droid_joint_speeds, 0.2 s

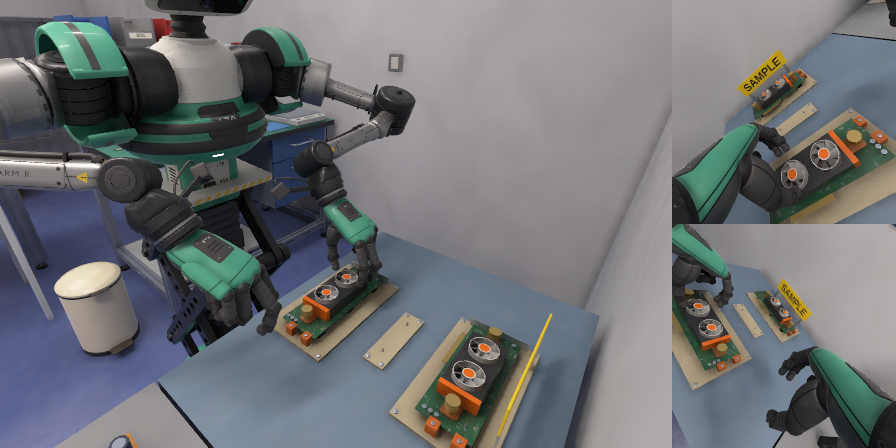R joints 77 80 -86 131 61 -50 33, 417 -211 129, 0 0 -100, 90 43 0, 52, tips 15 14 125, 24 80 125, 6 81 125, -10 40 66, -22 39 59. L joints 75 36 -95 122 32 -85 91, 411 33 71, 0 0 -100, -100 -1 0, 52, tips 15 -14 124, 24 -80 125, 6 -80 125, -10 -40 65, -22 -40 58. Torso joints 317. Base. Camera 753 -405 471, -57 67 -47, 76 66 1

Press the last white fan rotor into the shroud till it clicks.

[0.00, 0.00, 0.00, 0.00, 0.00, 0.00, 0.00, 0.46, 0.000, 0.000, 0.000, 0.000, 0.000, 0.000, 0.000, 0.000, 0.000, 0.000, 0.000, 0.000, 0.000, 0.000, 0.000, 0.01, -0.03, 0.07, -0.26, 0.07, 0.16, -0.18, 0.46, 0.000, 0.000, 0.000, 0.000, 0.000, 0.000, 0.000, 0.000, 0.000, 0.000, 0.000, 0.006, 0.000, 0.000, 0.000, 0.000, 0.000, 0.000, 0.00]
